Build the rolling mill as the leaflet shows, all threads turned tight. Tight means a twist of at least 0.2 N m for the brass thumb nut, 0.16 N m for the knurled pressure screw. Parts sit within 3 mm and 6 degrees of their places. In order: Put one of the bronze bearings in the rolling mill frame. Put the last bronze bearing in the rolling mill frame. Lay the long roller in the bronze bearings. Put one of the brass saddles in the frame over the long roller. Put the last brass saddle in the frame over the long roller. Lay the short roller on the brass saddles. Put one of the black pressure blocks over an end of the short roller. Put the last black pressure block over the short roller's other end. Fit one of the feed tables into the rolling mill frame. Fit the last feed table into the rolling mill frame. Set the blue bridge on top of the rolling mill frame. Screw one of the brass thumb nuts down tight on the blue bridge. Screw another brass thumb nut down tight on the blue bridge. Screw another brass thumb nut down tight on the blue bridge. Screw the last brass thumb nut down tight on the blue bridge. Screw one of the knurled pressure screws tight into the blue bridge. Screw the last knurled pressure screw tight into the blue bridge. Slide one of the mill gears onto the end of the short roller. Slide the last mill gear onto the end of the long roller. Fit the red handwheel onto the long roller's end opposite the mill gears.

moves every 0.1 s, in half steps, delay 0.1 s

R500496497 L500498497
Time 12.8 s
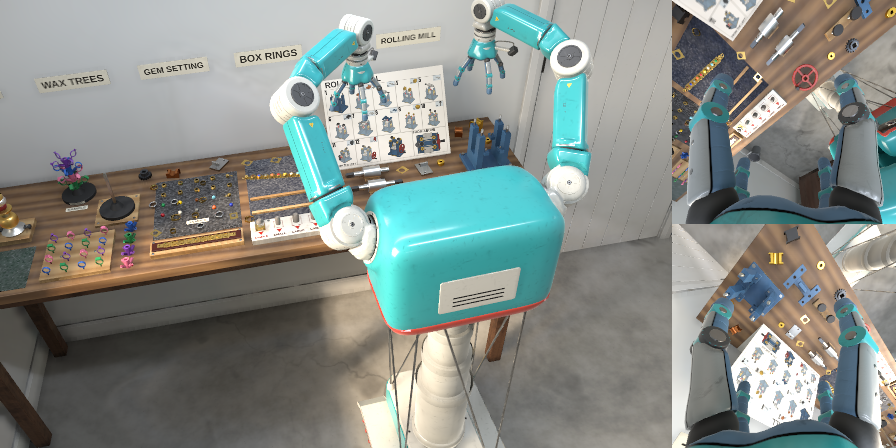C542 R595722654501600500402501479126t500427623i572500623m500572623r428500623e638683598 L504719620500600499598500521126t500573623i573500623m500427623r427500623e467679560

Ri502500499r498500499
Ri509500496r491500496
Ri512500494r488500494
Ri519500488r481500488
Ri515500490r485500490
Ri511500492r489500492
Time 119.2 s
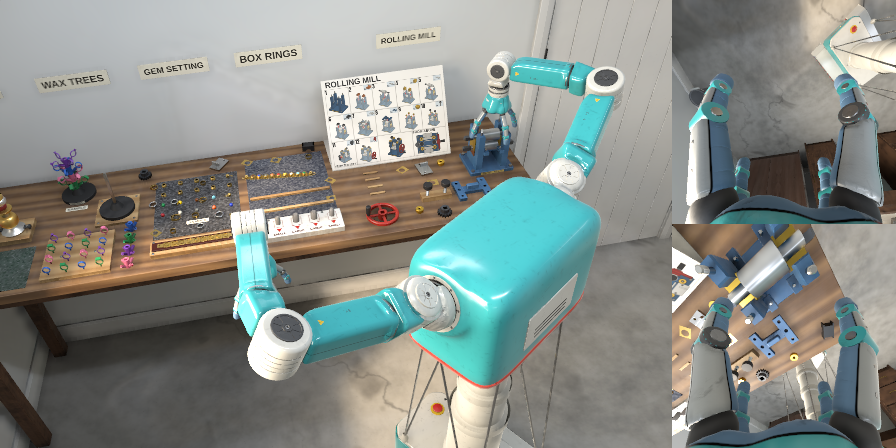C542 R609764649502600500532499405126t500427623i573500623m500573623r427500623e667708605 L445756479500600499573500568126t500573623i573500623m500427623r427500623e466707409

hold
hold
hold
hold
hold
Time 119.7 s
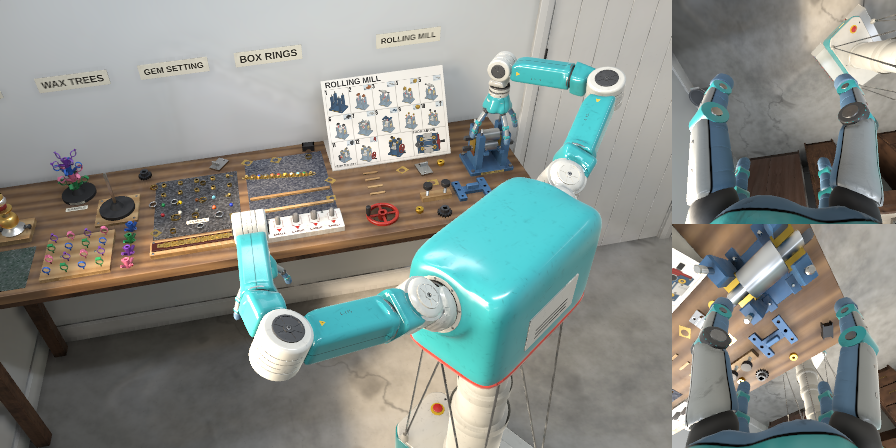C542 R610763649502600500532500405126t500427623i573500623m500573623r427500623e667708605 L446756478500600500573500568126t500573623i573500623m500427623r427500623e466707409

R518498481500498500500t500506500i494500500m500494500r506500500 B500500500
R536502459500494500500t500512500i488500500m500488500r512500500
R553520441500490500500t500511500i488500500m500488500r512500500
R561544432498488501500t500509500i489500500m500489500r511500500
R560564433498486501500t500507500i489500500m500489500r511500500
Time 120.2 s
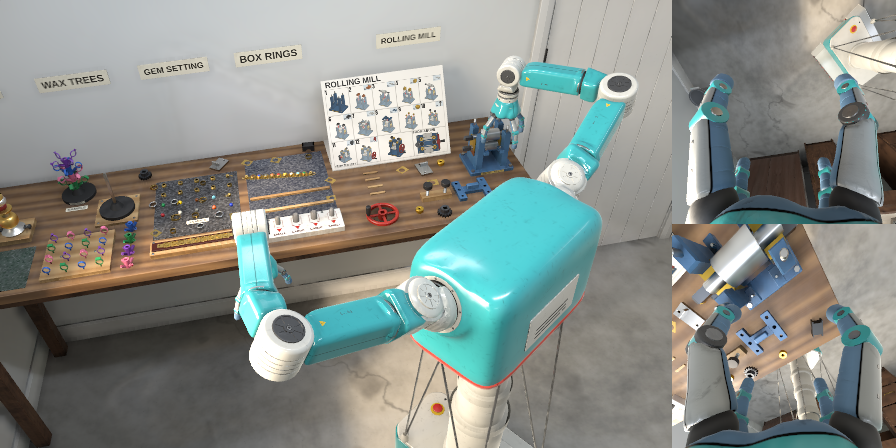C542 R617765641502600501536500407111t500437624i562500624m500562623r438500624e676711600 L446756478500600500573500568126t500573623i573500623m500427623r427500623e466707409

R555574440498484501500t500506500i489500500m500489500r511500500
R545582450498484501500t500505500i491500500m500491500r509500500
R536588462500486503500t500506500i496500500m500496500r504500500e530522467
R524578476501490502500t500507500i497500500m500497500r503500500e515516483
R513560487t500502500i492500499m500491499r508500499e500502500
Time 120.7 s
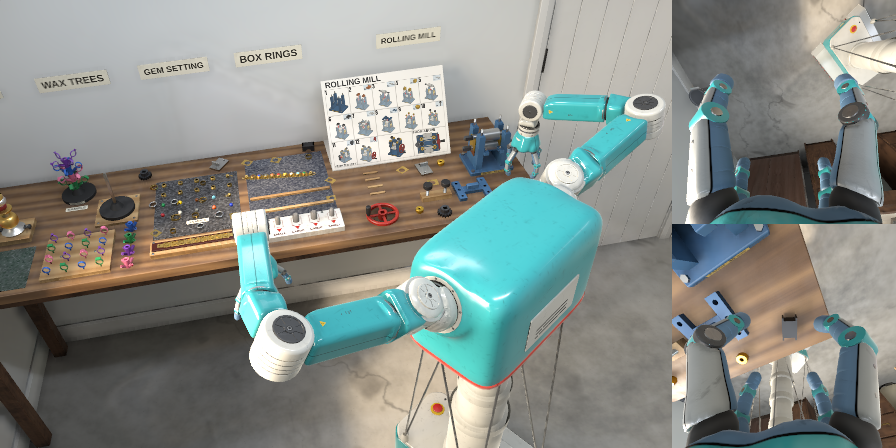C542 R630787626500600500549500413089t500447624i549500624m500549623r451500624e689720588 L446756478500600500573500568126t500573623i573500623m500427623r427500623e466707409

R504530495500498500500t500516499i470500494m500470494r530500494
R500508497t500502500i501500500m500501500r499500500
R500498500i508500501r492500501
hold
Ri507500500r493500500
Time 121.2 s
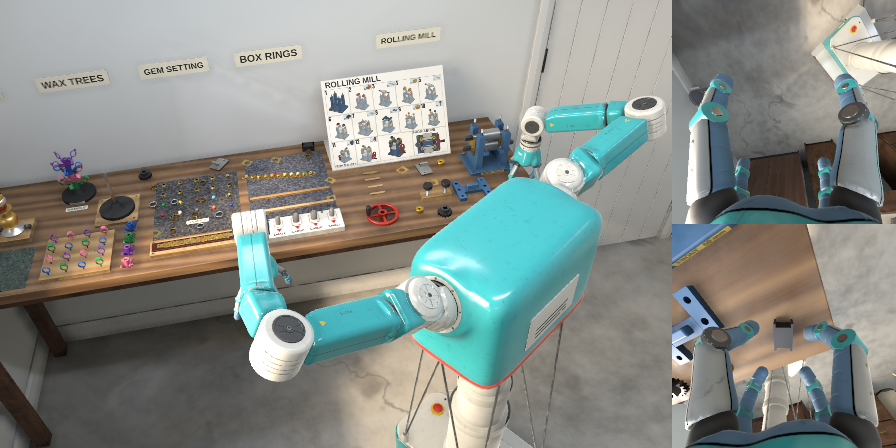C542 R631795625500600500551500414072t500455624i540500623m500540623r460500623e689720588 L446756478500600500573500568126t500573623i573500623m500427623r427500623e466707409

hold
Rm500501500
hold
R500502500t500504500i496500500m500496500r504500500
R499522498i495500500m500495500r505500500
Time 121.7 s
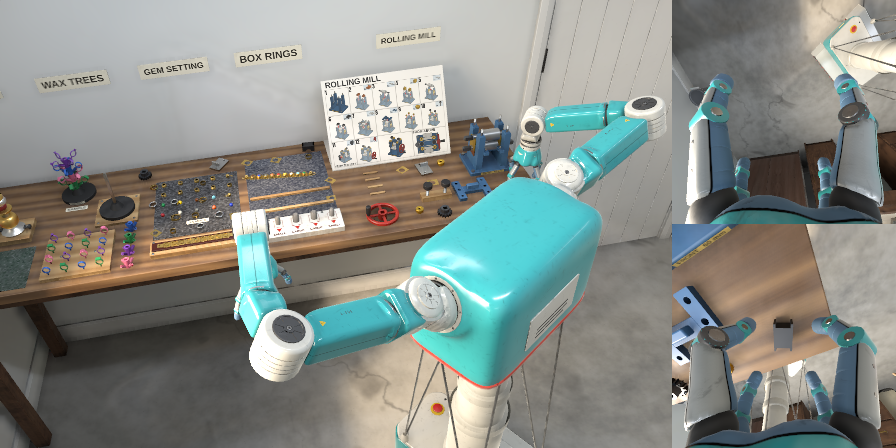C542 R631795625500600500551500414081t500453624i547500623m500547623r453500623e689720588 L446756478500600500573500568126t500573623i573500623m500427623r427500623e466707408

R499542496t500504500i495500500r505500500
R500550497t500505500i495500500m500495500r505500500
R502544499t500505500i495500500m500495500r505500500
R502524499t500505500i495500500m500495500r505500500
R500506500t500506500i495500500m500495500r505500500
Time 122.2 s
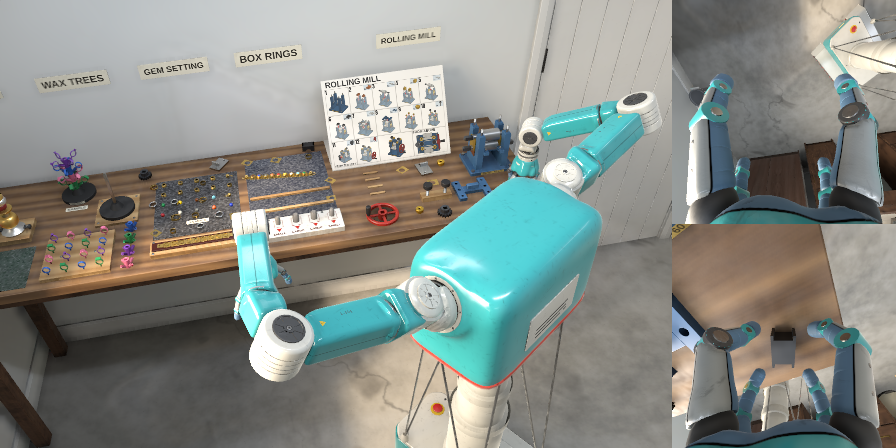C542 R631805624500600500551500414068t500459624i541500623m500541623r459500623e686718592 L446756478500600500573500568126t500573623i573500623m500427623r427500623e466707408

Rt500506500i495500500m500495500r505500500
Rt500506500i495500500m500495500r505500500
Rt500507500i495500500m500495500r505500500
Rt500507500i495500500m500495500r505500500
Rt500507500i495500500m500494500r505500500
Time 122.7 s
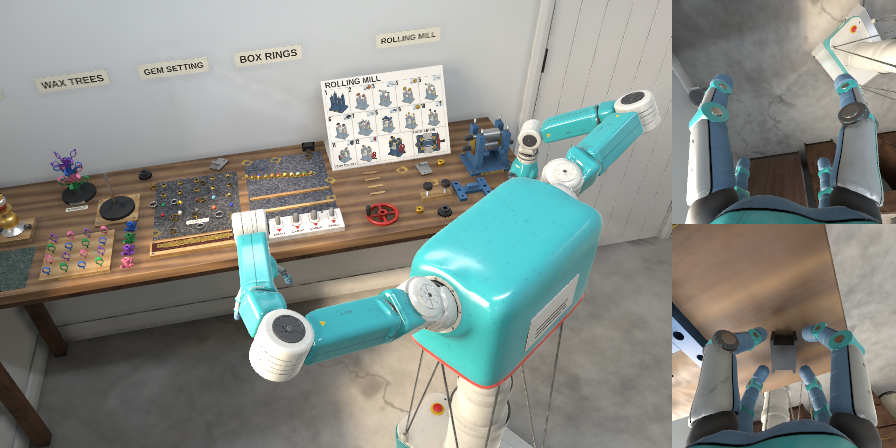C542 R631806625500600500551500414053t500468624i534500623m500534623r466500623e686718592 L446756478500600500573500568126t500573623i573500623m500427623r427500623e466707408

Rt500507500i495500500m500494500r505500500
Rt500507499i495500500m500494500r505500500
R502498499i495500500m500494500r505500500
Rt500501499i500500499m500497500r505500500
Rt500503499i497500499m500497499r502500499
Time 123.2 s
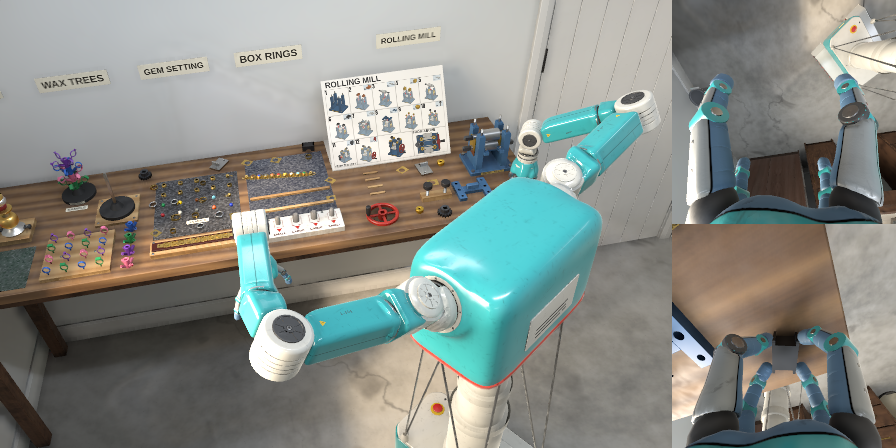C542 R631806625500600500551500414038t500476624i529500624m500527624r473500623e686718592 L446756478500600500573500568126t500573623i573500623m500427623r427500623e466707408

Rt500510497i488500496m500489496r511500496
Rt500516493i478500491m500480491r519500491
Rt500519491i473500488m500474487r524500488
Rm500475488r523500489
Ri475500489r522500490
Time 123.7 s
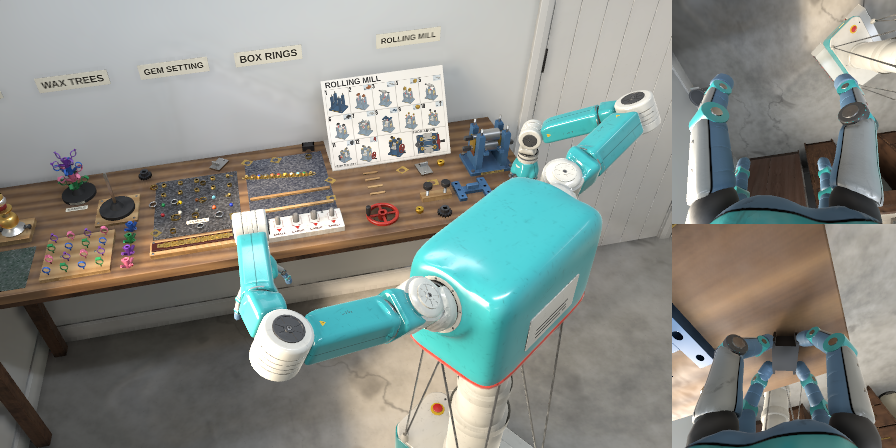C542 R631807624500600500551500414034t500478623i527500623m500525623r476500622e686718592 L446756478500600500573500568126t500573623i573500623m500427623r427500623e466707408

Rm500477489
hold
hold
R500496500
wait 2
R500468500
R500440500
R498414501500496500500
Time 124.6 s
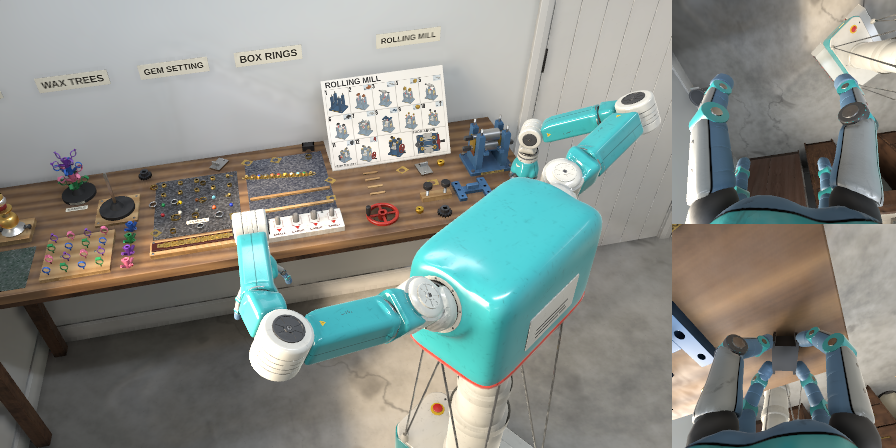C542 R631804625500600500551500414033t500478623i527500623m500525623r476500622e686718591 L446756478500600500573500568126t500573623i573500623m500427623r427500623e466707408

R493398508500492500500
R483398521500488500500
R475404537500484500500
R465414553500482500500
R458424563500480500500
